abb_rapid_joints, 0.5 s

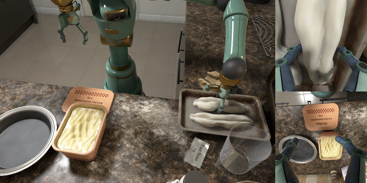R joints 108 27 -84 107 107 -98 -9, 341 -27 263, 0 0 -100, 0 100 0, 55, tips 0 -39 97, 0 26 97. L joints 99 81 -126 83 95 -60 0, 319 459 21, 0 0 -100, -100 1 0, 51, tips 0 31 96, 0 -31 97. Torso joints 468. Camera 824 256 612, -66 -13 -74, -17 98 -2
T_ROB_R: MoveAbsJ [107.5,27.3,-84.1,106.5,106.7,-98.3,-8.9], vmax, fine, tool0;
T_ROB_R: g_MoveTo 54.6;
T_ROB_R: Set_thumb [0.0,-39.3,96.7];
T_ROB_R: Set_index [0.0,26.1,97.0];
T_ROB_L: MoveAbsJ [98.5,80.8,-125.8,82.8,95.0,-60.4,0.0], vmax, fine, tool0;
T_ROB_L: g_MoveTo 51.0;
T_ROB_L: Set_thumb [0.0,31.0,96.0];
T_ROB_L: Set_index [0.0,-30.9,96.8];
Set_torso [468.2];

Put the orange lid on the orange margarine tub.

T_ROB_R: MoveAbsJ [101.6,33.1,-85.1,105.7,101.8,-93.8,-16.3], vmax, fine, tool0;
T_ROB_R: g_MoveTo 46.3;
T_ROB_R: Set_thumb [0.0,-39.5,96.7];
T_ROB_R: Set_index [0.0,17.1,97.1];
T_ROB_L: MoveAbsJ [103.0,84.3,-122.5,86.4,92.4,-68.0,1.0], vmax, fine, tool0;
T_ROB_L: g_MoveTo 42.0;
T_ROB_L: Set_thumb [0.0,23.0,96.0];
T_ROB_L: Set_index [0.0,-23.9,96.8];
